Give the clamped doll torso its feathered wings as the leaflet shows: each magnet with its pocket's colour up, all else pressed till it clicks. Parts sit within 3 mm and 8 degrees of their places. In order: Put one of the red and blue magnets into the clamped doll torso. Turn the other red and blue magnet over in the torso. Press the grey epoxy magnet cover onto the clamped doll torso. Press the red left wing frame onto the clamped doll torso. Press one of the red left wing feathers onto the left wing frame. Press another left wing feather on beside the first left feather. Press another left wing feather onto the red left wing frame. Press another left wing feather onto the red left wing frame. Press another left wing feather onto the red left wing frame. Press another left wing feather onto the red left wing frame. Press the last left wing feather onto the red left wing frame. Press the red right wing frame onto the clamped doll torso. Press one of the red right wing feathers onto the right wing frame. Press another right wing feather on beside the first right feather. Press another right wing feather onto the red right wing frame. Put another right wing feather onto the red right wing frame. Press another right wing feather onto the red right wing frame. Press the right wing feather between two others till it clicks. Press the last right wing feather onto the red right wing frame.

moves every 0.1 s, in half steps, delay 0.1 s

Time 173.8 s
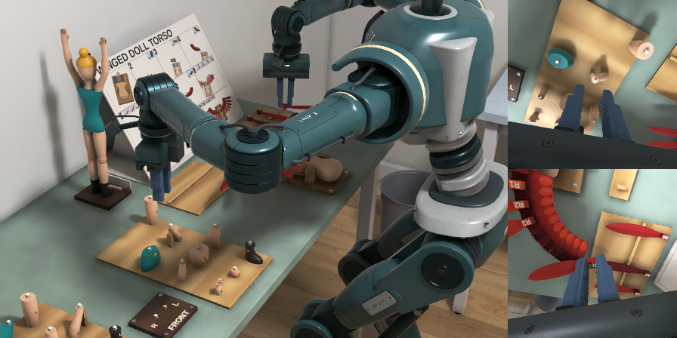C530 R521700675500600501400500505011e576640726 L459693557500600500527500596022e504638497

R551500461500474498500
R542500468500478500500
R535502475498482498500
R524506483498488498500
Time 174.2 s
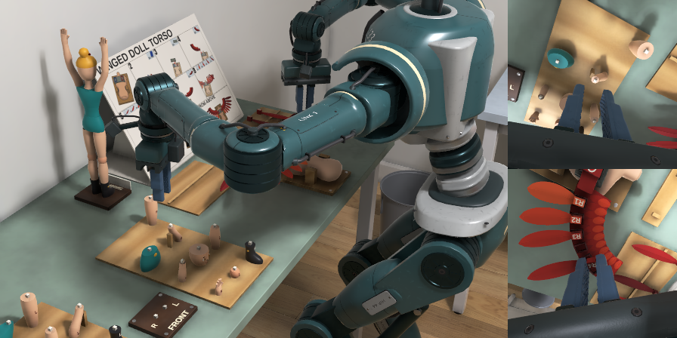C530 R534701665500600501402500482011e577639726 L459693557500600500527500596022e504638497

R515512488500492500500
R509512493
R504506497
hold
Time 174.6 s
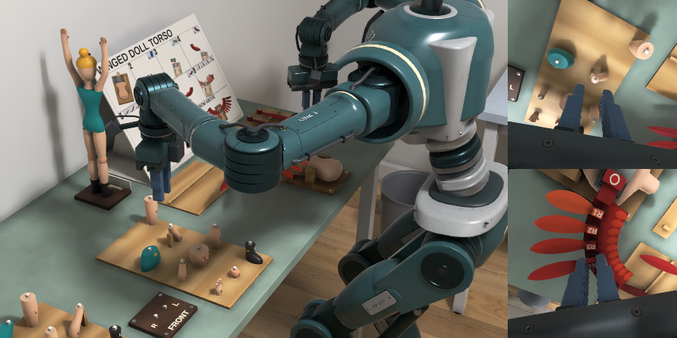C530 R537702663500600500403500478011e577641726 L459693557500600500527500596022e504638497

hold
R498506502498500498494
R498510502497500496494
R500508502500500498495
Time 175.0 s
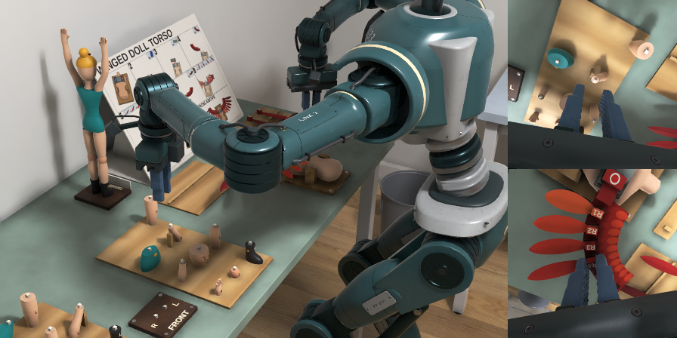C530 R537704663501600499403501478011e577641726 L459693557500600500527500596022e504638497

R500506500
R500506500
R498508500
R498510500
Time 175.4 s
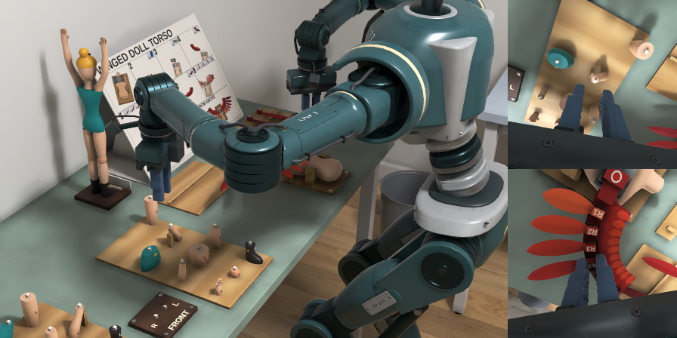C530 R537705663501600500403501477010e577642726 L459693558500600500527500596022e504638497

R500512500
R500516500
R500520500
hold
